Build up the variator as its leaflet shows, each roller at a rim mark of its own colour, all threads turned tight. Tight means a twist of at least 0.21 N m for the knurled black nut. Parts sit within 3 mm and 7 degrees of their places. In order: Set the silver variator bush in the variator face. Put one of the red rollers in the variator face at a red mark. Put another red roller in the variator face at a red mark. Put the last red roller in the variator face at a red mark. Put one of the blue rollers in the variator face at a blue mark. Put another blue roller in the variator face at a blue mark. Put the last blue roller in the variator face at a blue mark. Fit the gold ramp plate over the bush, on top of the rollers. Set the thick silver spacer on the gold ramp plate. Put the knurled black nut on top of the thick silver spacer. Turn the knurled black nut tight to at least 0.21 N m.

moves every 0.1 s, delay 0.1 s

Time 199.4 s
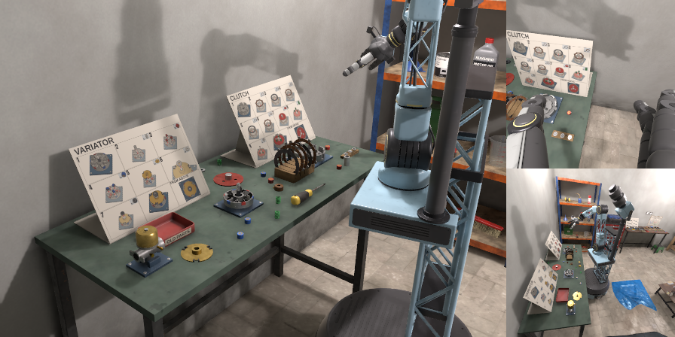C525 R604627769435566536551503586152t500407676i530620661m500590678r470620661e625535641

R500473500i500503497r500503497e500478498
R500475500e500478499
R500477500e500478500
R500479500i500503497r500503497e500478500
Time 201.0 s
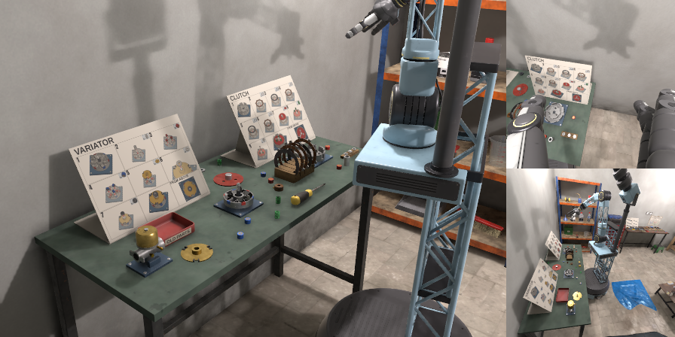C525 R604590769435566536551503586152t500407676i530619662m500590678r470619662e625499640

R501477500i500505496r500505496e500478500
R500478500e500478500
R500479500e500478501
R500479500i500502498e500478501
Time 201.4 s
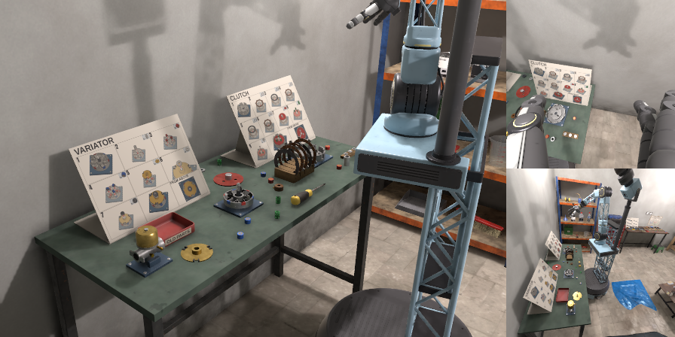C525 R604581769435566536551503586152t500407676i530623658m500590678r470623658e625490640

R500477500r500502498e500478500
R500478500e500478500
R500477500e500478500
R500479500r500503497e500478500
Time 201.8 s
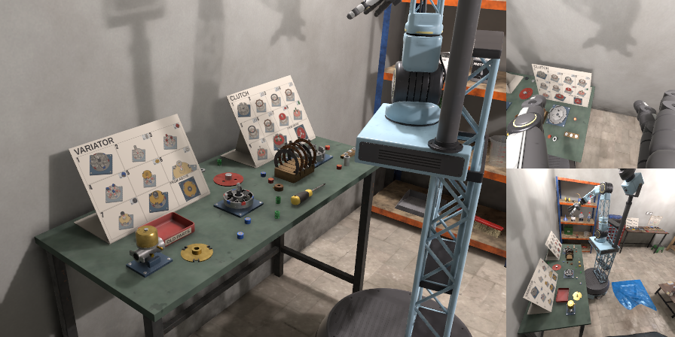C525 R604572769435566536551503586152t500407676i530623659m500590678r470623659e625482641

R500478500e500478500
R500478499e500478500
R500478500e500478500
R500479500e500478500
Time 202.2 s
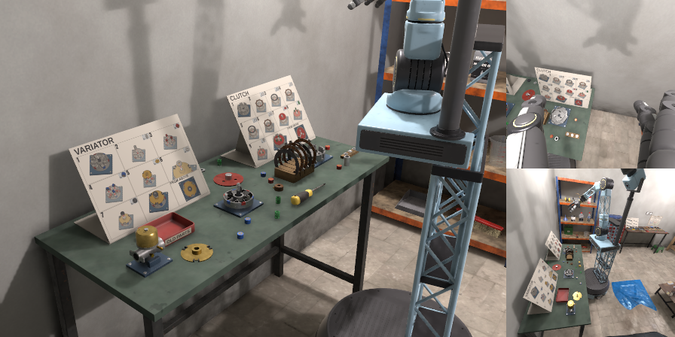C525 R604563769435566536551503586152t500407676i530623659m500590678r470623659e625473640

R500478500e500478500
R500478500e500478500
R500477500e500478500
R500478500e500478500
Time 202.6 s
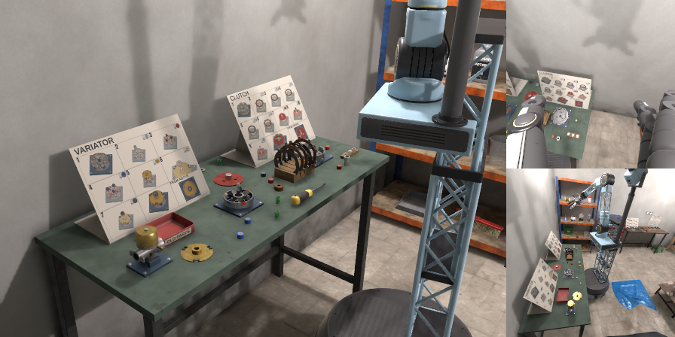C525 R604555769435566536551503586152t500407676i530623659m500590678r470623659e625464640

R500478500e500478500
R500479500e500478500
R500480500e500478501
R500483500e500478502
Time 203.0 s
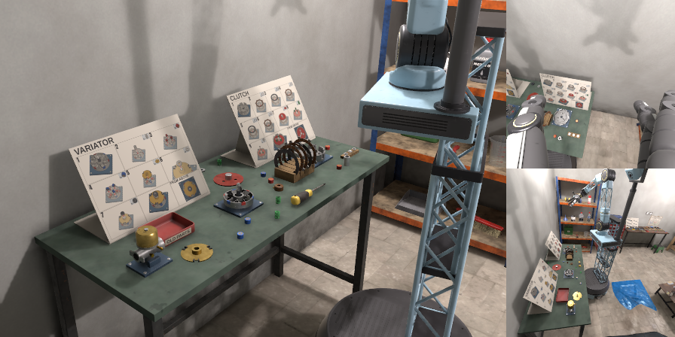C525 R604546769435566536551503586152t500407676i530623659m500590678r470623659e625455641

R500487500e500482502
R500492500e500489501
R500496500e500495500
hold
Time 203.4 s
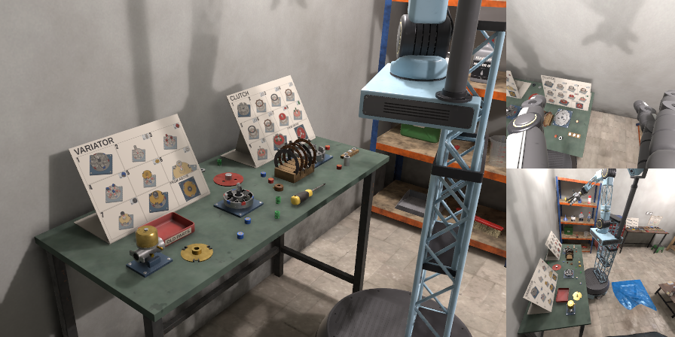C525 R604541769435566536551503586152t500407676i530623659m500590678r470623659e625448641

hold
R500499499
hold
hold
R498507499498502499500t500501500i500502498m500499500r500502498
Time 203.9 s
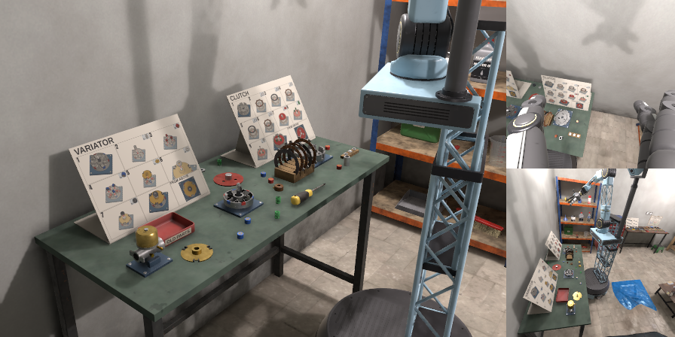C525 R604540769435566536551503586152t500407676i530623659m500590678r470623659e625447641

R495516499496505498500t500505500m500495500
R491528497494509497500t500508500m500492500
R490537496492513496500t500510500m500490500
R488546494489517495500t500510499m500490499
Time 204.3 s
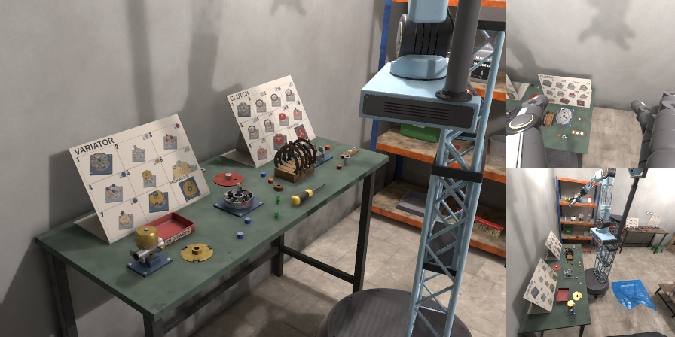C525 R602548768440570538558506581146t500414676i530622659m500583679r470622660e624447641

R486551494487520494500t500509499m500490499
R485553493487522493500t500508500m500490500
R485551493488522492500t500506500m500490500
R487546493490521493500t500506500m500489500
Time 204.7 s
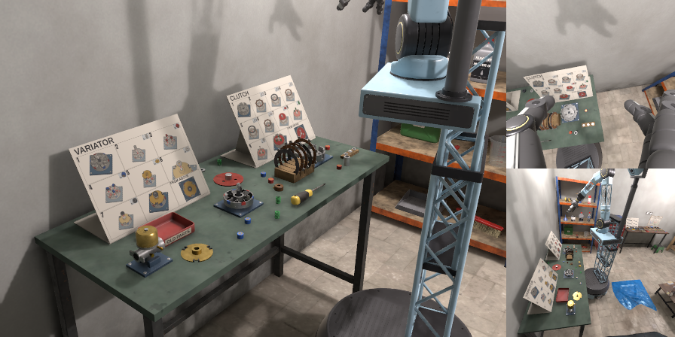C525 R597569766456581539579514560123t500424676i530622659m500571678r470621660e622448643

R489541493493519493500t500507500m500488500
R490538493495518494500t500508500m500488500
R492531494498515495500t500508499m500488500
R494523495500511496500t500508500m500488500
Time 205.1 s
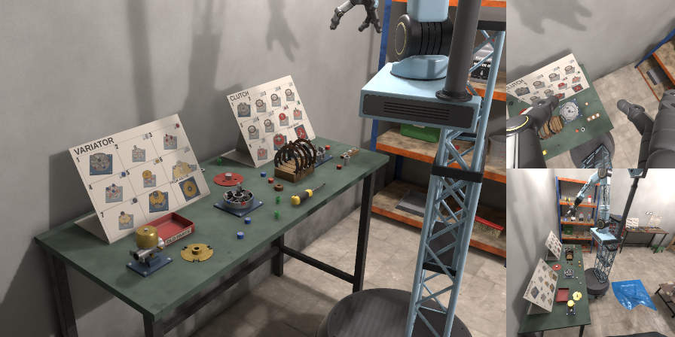C525 R593586763474588540593511536102t500432676i530622659m500557678r470621660e620449649

R496518496501508497500t500509500m500489500
R496517496501508497500t500509500m500489500
R496518496501508497500t500510500m500488500e494502509
R495518496501508497500t500510500m500488500
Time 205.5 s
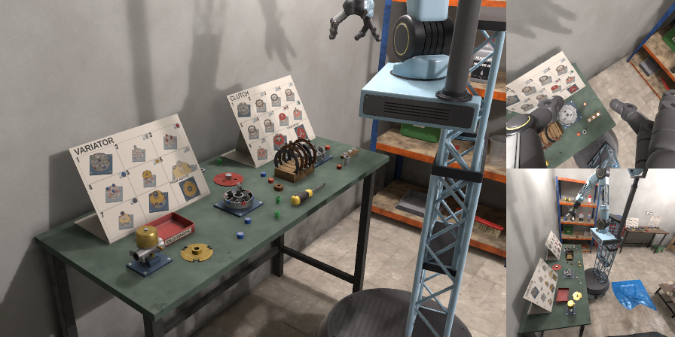C525 R591594762483588544597507524079t500441676i530622659m500544678r470621660e616449652

R496524495502510499500t500509500m500489500
R491538491505515503500t500510500m500495500
R491550487506518506500t500511500m500496500
R494547488505517509500t500512500e493514540
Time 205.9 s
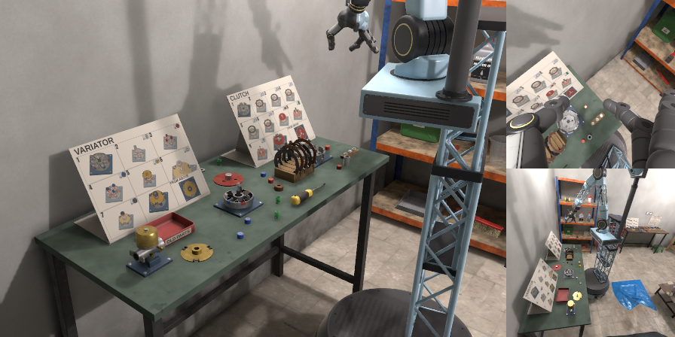C525 R588606759490586549599508508058t500451676i530622659m500533678r470621660e611451659

R496538490503514510500t500512500e499514538
R495535489501512511500t500501500m500498500e501515538
R493542486498515511500t500506498i500500499m500488497r500501499e499520546
R492552484496518512500t500503500i500503497m500499500r500503497e493528554
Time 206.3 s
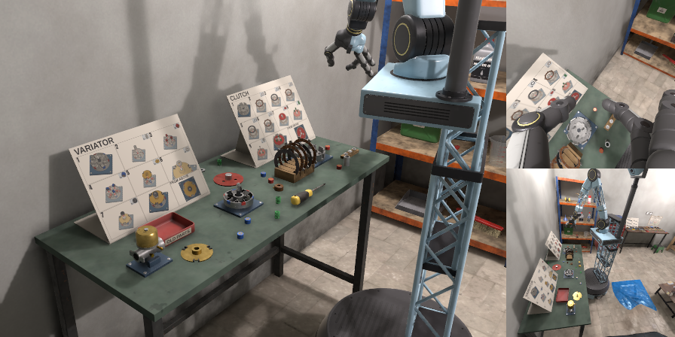C525 R586622755488583554597521489046t500461676i530622659m500530678r470621660e609457675

R492557482493519509500t500505500i500503497m500502501e483533555
R492558479491518506500t500504500e475536551
R492557477491517502500t500503500i500505496r500505496e466538546
R493558476493516499500m500501500e459543542
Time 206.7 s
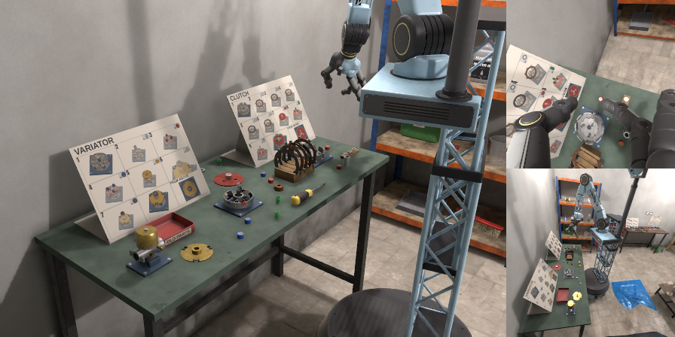C525 R583645747492587549587530461041t500465676i530621661m500530678r470621661e603469696

R495554475497513495500e452546535
R496549474500509493500r500501499e446548528
R498543472504505490500e441550522
R501538471506501488500e437552515
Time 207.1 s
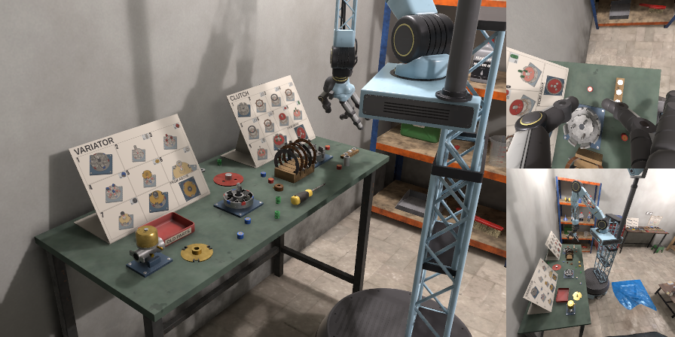C525 R581667737505589546581523446040t500467676i530625657m500530678r470625657e586488711

R504534471508498486500
R507529470508495485500
R510524468508492485500
R512521467508490485500
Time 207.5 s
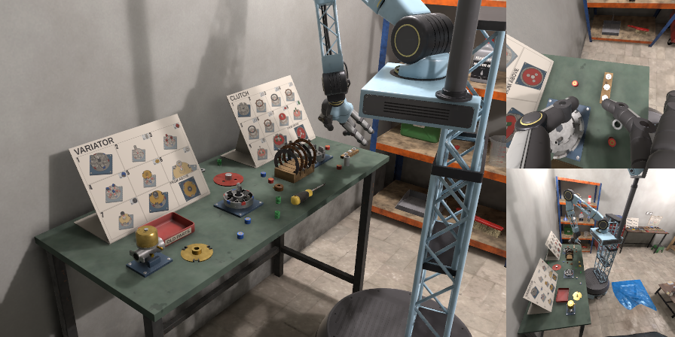C525 R583680725519581555586512451040t500467676i530625657m500530678r470625657e561509716

R514519467508489485500
R515519466507489486500
R514518472506491490500
R510518481505494494500
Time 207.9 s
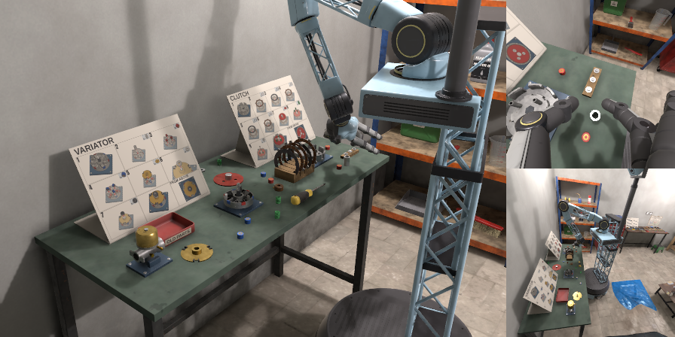C525 R589687712524571566594499466040t500467676i530625657m500530678r470625657e538534711

R506513491503497497500
R502507496
hold
hold
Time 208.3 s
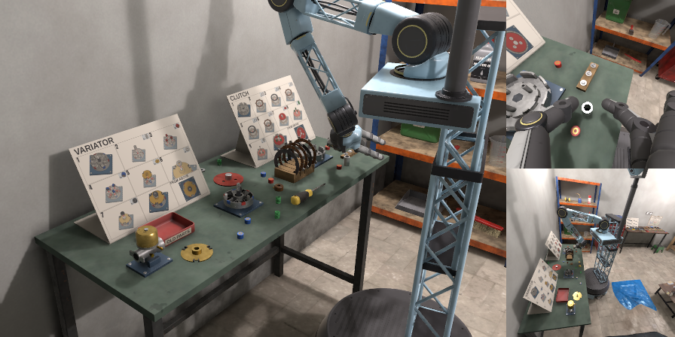C525 R591692709524568569595497470040t500467676i530625657m500530678r470625657e530549708

hold
R499505501
R498510502
R499514502
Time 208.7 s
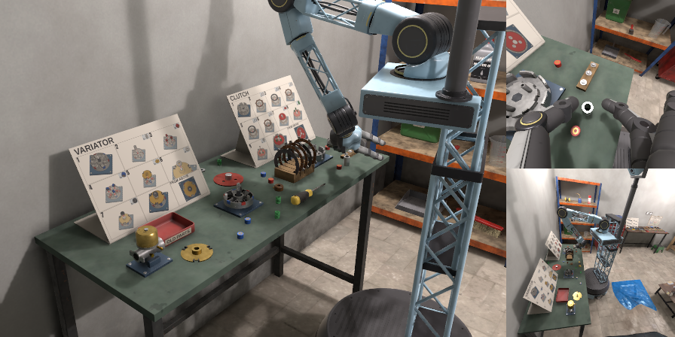C525 R591693709524568569595497470040t500467676i530625657m500530678r470625657e529550708

R499514501
R500514500
R500513500
R500511501
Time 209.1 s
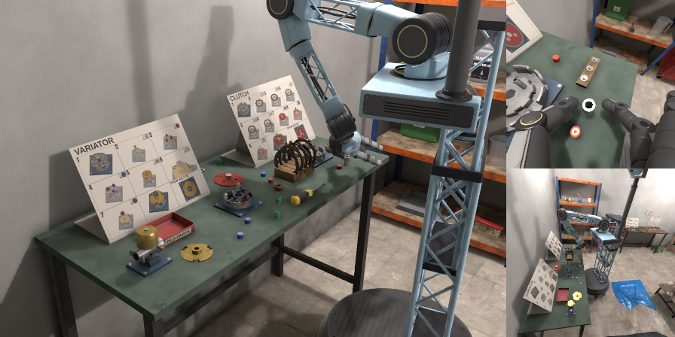C525 R591699709525568569595497470040t500467676i530625657m500530678r470625657e529556709

R500509500
R500505500
hold
hold
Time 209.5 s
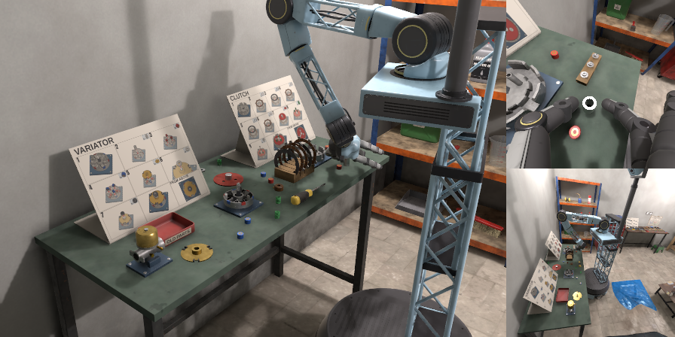C525 R591702709524568569595497470040t500467676i530625657m500530678r470625657e529560709

R500500500
hold
Rt500503500m500496500
Rt500505500m500494500
hold
Rt500505500m500494500
Rt500505500m500494500
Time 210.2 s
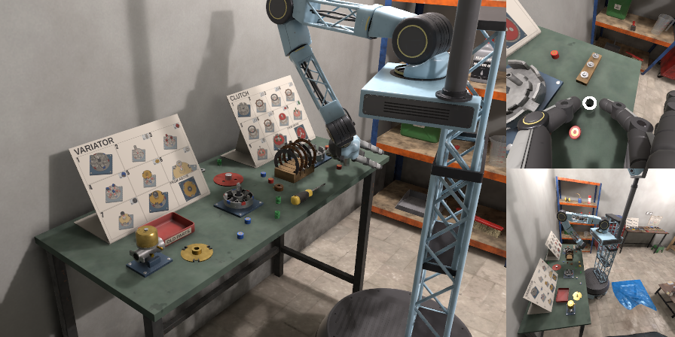C525 R590702709524568569595497470031t500471676i530625657m500525678r470625657e529560709

Rm500494500
Rt500504500m500494500
Rt500504500m500494500
Rt500501500i500499501m500496499
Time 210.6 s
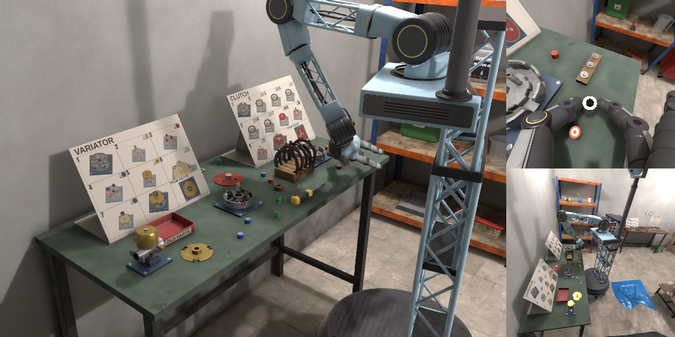C525 R590702709524568569595497470021t500475676i530625657m500519679r470625657e529560709

Rt500505498i500497503m500491496r500497503
Rt500509496i500493506m500485493r500493506
Rt500510496i500492507m500484493r500493506
R500495499t500511497i500492507m500484494r500492506
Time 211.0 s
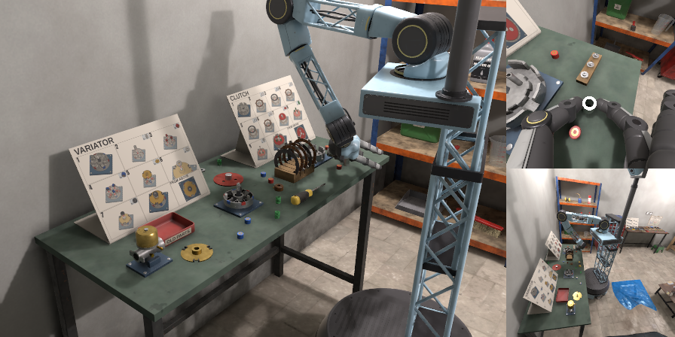C525 R590702709524568569595497470019t500476675i530621661m500517678r470621661e529560709

R499487498501501500500i500492506r500492506
R497477495502504500500i500492506r500492506
R494469489503509500500i500493505r500492505
R487463481505513499500i500494504r500492505
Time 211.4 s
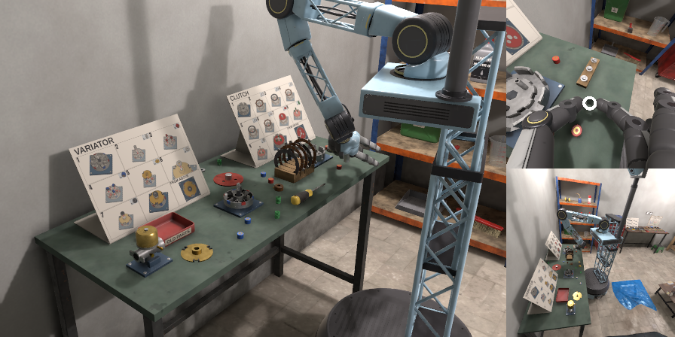C525 R590696708527567569594497466018t500476676i530612668m500518678r470612668e529555708

R480460472507516499500i500497502r500492505
R472462464506513498500i500498501r500492505
R466467459i500498501
R461474458500499499500
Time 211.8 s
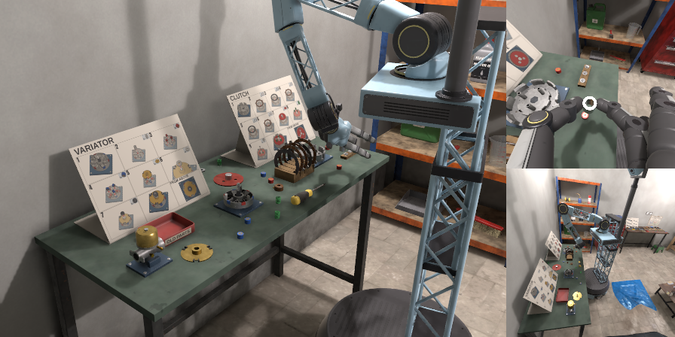C525 R583682699539562568587499451018t500476676i530607671m500518678r470603673e525538699

R458481458498491499500i500497502r500499500
R456486458497485499500i500496502
R456490458496482499500e483490458
R456492459496480499500i500498501r500497501e485492460
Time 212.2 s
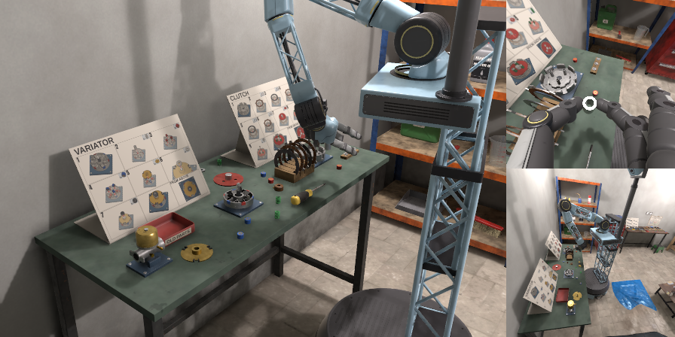C525 R564673680531563571593497463018t500476676i530603673m500518678r470600674e518528682

R456494461496478499500i500498501e486493460
R455496461496477498500e487493458
R455497461497476498500t500510496i500498501r500497501e489494461
R454499462497476498500
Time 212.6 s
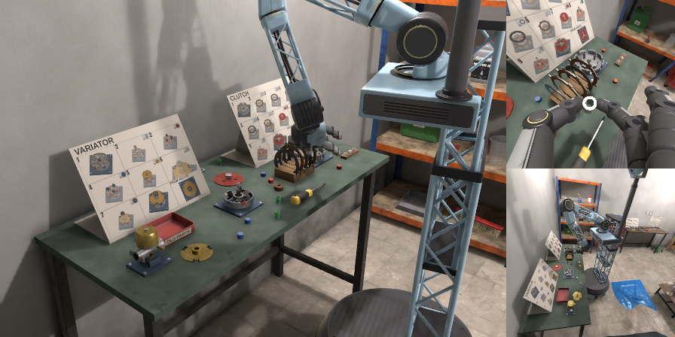C525 R548671666513566574599494488018t500476676i530601674m500518678r470597675e512525666

R454499464498476498500
R453500465498476498500i500498501
R452501466499477499500
R451503467499477500500
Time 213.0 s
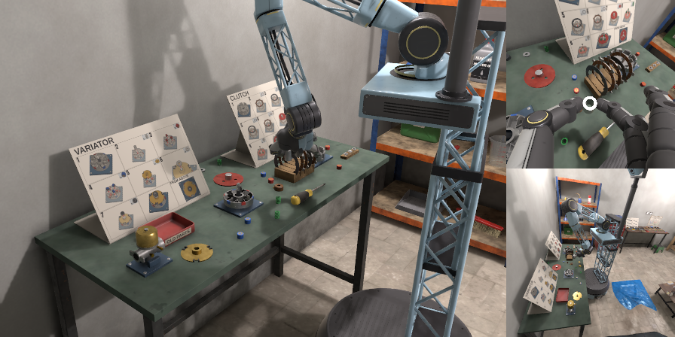C525 R526670649488569572596490526018t500476675i530599675m500518678r470595676e509522651

R451504469500477501500e495501478
R450505471500477502500
R451506473499476502500
R454508476498476503500
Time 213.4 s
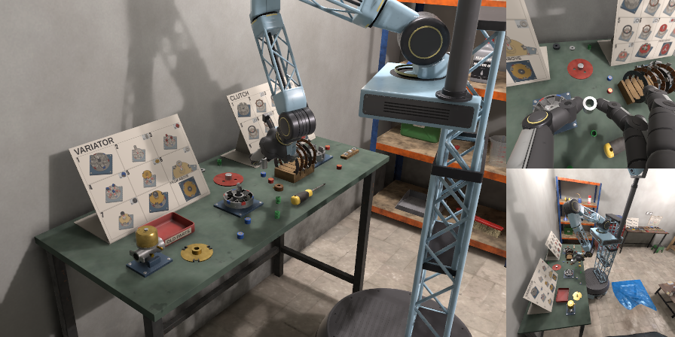C525 R505672636466568565584490554018t500476675i530599675m500518678r470595676e507522641

R461509480497477504500
R471511486497481504500
R481512491498487503500
R490511496498493502500
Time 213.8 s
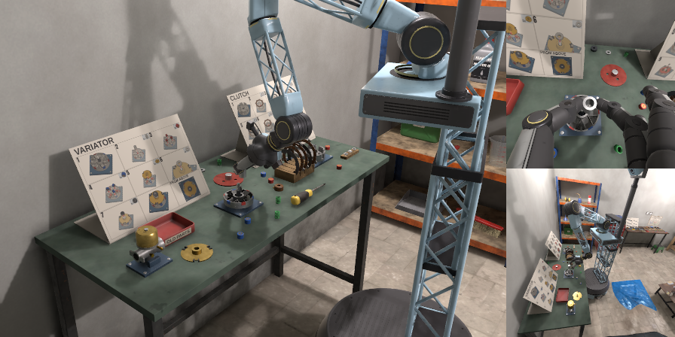C525 R490676628446568550565495576018t500476675i530598675m500518678r470595676e506524638

R496506499499497501500
hold
hold
hold
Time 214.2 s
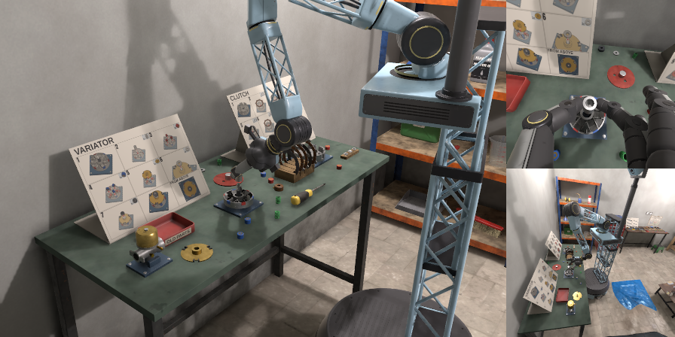C525 R488678627444568547562496579018t500476675i530598675m500518678r470595676e505527638

hold
R500502501
R499503500500500499500
R498504499
R498504499501500499500
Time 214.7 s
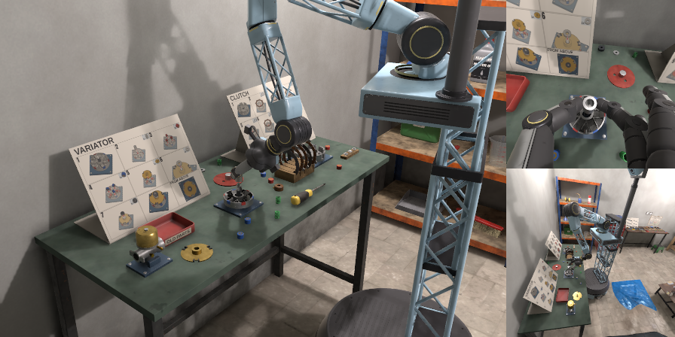C525 R488679627444568547562496579018t500476675i530598675m500518678r470595676e505527638

R500504500
R500504500
R501503500
R501504500
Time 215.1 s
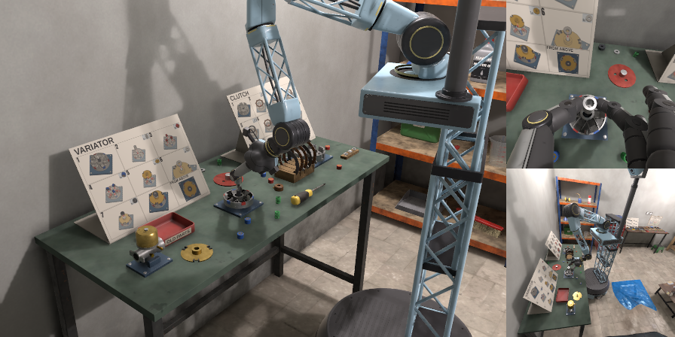C525 R488680627444568548562495579018t500476675i530598675m500518678r470595676e504529637

R501504500
R500505500
R500505500
R500505500
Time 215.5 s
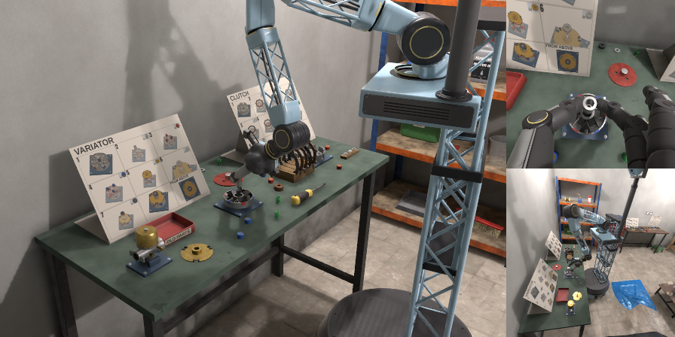C525 R488682627445568548562495579018t500476675i530598675m500518678r470595676e503530637

R500505500
R500505500
R500505500
R500505500
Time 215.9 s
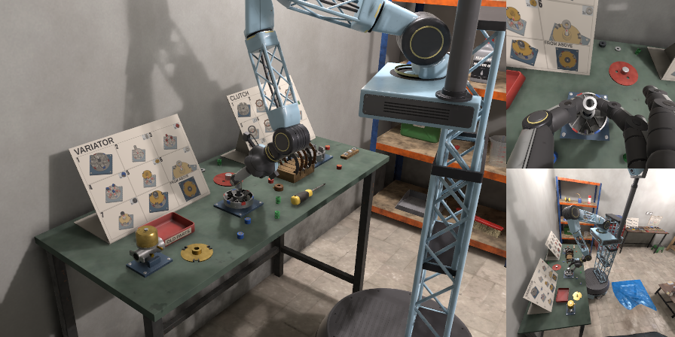C525 R488684627445568548562495579018t500476675i530598675m500518678r470595676e503533637

R500505500
R501505500
R501504500
R501503500
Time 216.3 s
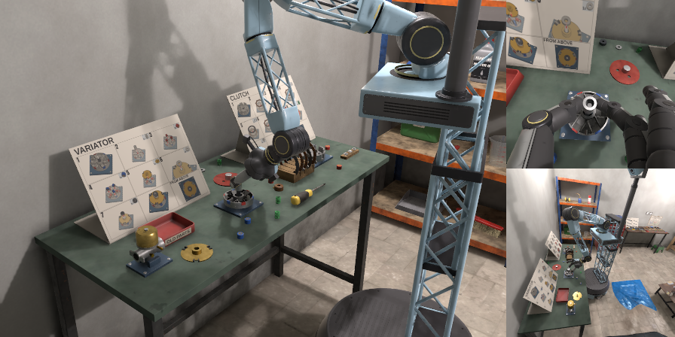C525 R488687627445568548562495579018t500476675i530598675m500518678r470595676e502535637

R500503500
R500504500
R500505500
R501505500
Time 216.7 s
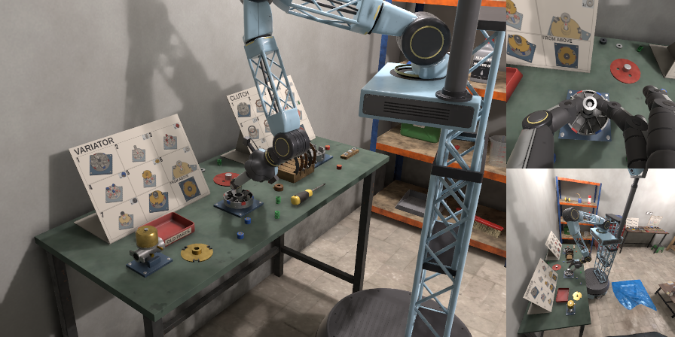C525 R488688627445568548562495579018t500476675i530598675m500518678r470595676e501537636

R500505500
R500505501
R500505501
R500505500
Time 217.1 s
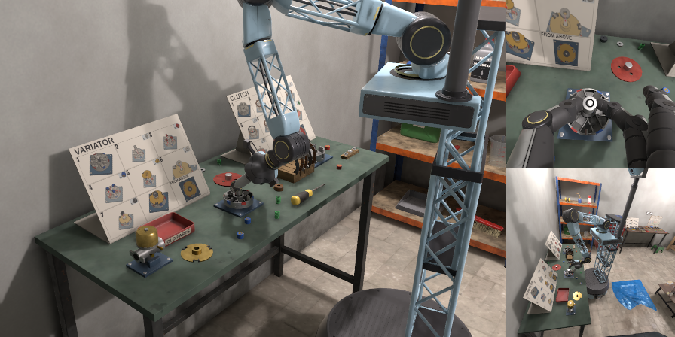C525 R488690627445568548562495579018t500476675i530598675m500518678r470595676e501539636

R500505500
R500506500
R501506501
R501505500
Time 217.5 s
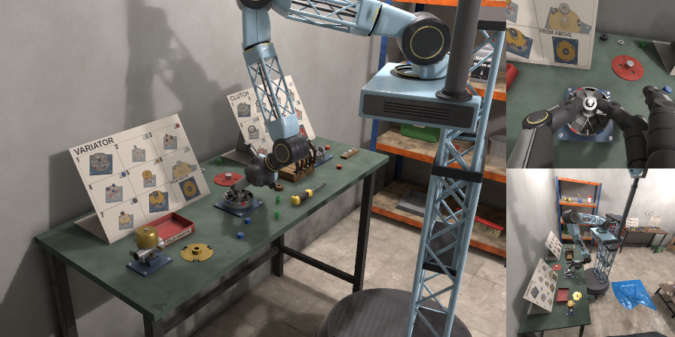C525 R488693627445568548562495579018t500476675i530598675m500518678r470595676e500541636

R500505500
R500505500
hold
hold
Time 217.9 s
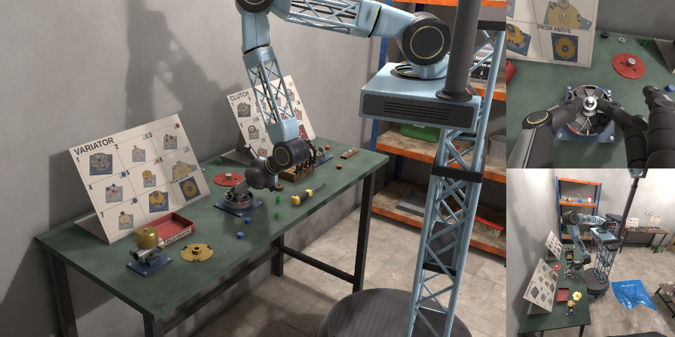C525 R488695627445568548562495579018t500476675i530598675m500518678r470595676e499544636

hold
Rt500505498m500492497
Rt500499500m500499500
Rm500501500
hold
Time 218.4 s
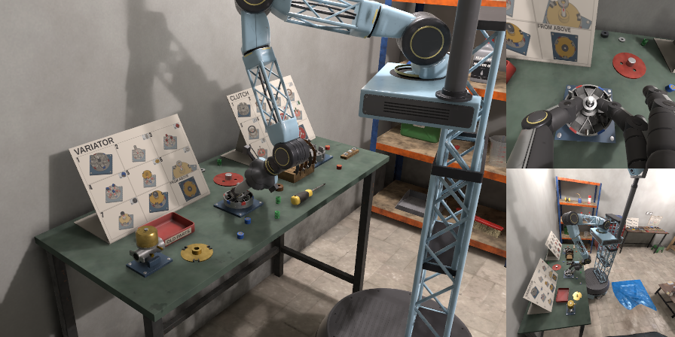C525 R488695627445568548562495579020t500475675i530598675m500519679r470595676e499544636

Rt500499500m500501500
hold
Rt500495500i500506497m500505500r500507497
Rt500496500i500515491m500506499r500518490
